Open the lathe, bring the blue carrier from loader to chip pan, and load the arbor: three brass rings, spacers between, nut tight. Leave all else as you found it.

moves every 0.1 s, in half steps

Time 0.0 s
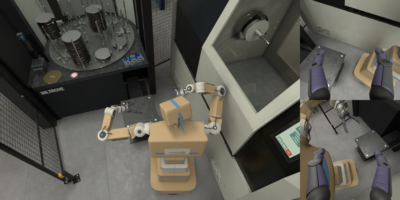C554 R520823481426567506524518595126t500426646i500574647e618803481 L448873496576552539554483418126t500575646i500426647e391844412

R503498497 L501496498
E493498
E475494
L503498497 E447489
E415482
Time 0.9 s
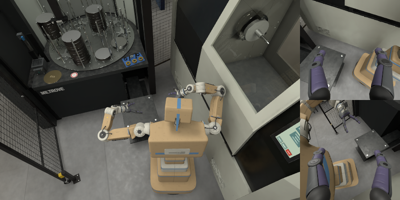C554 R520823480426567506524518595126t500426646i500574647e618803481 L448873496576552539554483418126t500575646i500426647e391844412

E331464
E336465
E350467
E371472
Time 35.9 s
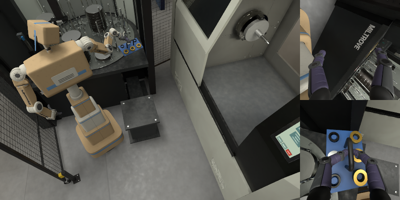C554 R424838698560575529543500410005t500490644i500511647e377801620 L222912524464560572433430526126t500575646i500426647e244813465

hold
hold
Re509496499
Re524496489
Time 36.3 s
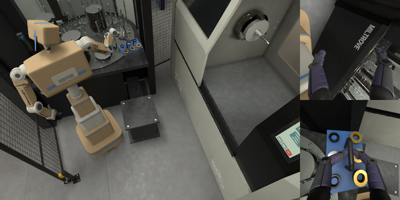C554 R424838698560574529543500410005t500490644i500511647e378801620 L222912524464560571433430526126t500575646i500426647e244813465

Re535494484
Re543494479
Re539494479
Re530492483 L499498496
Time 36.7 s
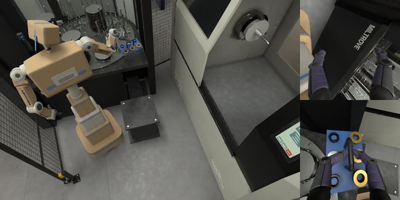C554 R424838698561574528543500410005t500490644i500511647e385800616 L222912524464560571433430526126t500575646i500426647e244813465

R495486492500498500500e528494481
R487490473500492500500e525508462
R477496450500484500500e520524439
R468498430500476500500e518534414
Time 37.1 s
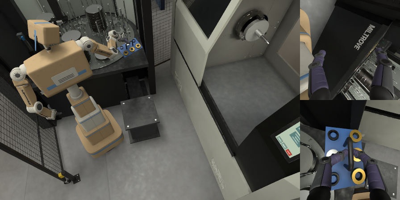C554 R421839692558574533550500413005t500490644i500511647e390802608 L222912524464560571433430526126t500575646i500426647e244813465

R465500420500472500500e513534403
R462496417500472500500e504532397
R462498417500472500500e493528397
R461500418499470498500e476528394
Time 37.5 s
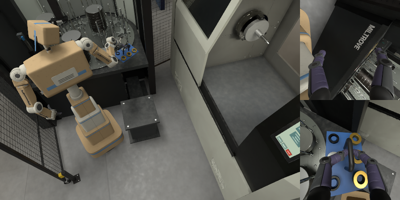C554 R413841675549575545568500426005t500490644i500511647e392808586 L222912524464560572433430526126t500575646i500426647e244813465

R463502421499472498500e454530394
R463502421502472499500e422534396
R465504420502472499500e380540404
R471500433501476497500e367532439
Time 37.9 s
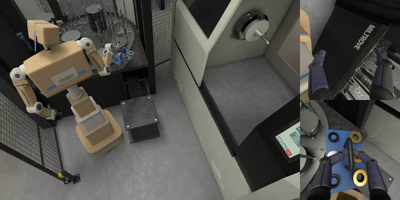C554 R406844659539574554581500442005t500490644i500511647e375816564 L223912524464560572433430526126t500575646i500426647e244813465

R475498447499482498500e382520472
R483494470500490500500e429508494
R492494488500496500500e474504500
Re497502502
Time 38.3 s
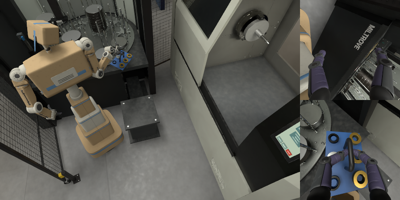C554 R404845654535574557585500447005t500490644i500511647e359818560 L223912524464560572433430526126t500575646i500426647e244813465

hold
hold
B496502500
B489504501
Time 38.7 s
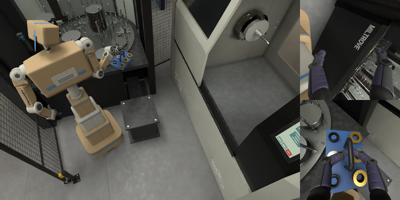C554 R404845654535574556585500447005t500490644i500511647e359818560 L223912524464560571433430526126t500575646i500426647e244813465

B480508501
B471511501
B464514501
B457517502
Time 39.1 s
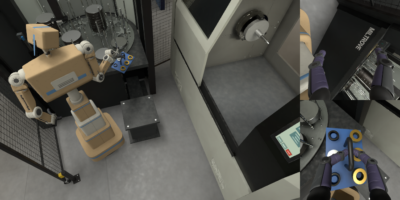C554 R407845640535574557585500447005t500490644i500511647e362818548 L226912509464560571433430525126t500575646i500426647e247813453

B451519502
B445521502
B440524502
B437525503
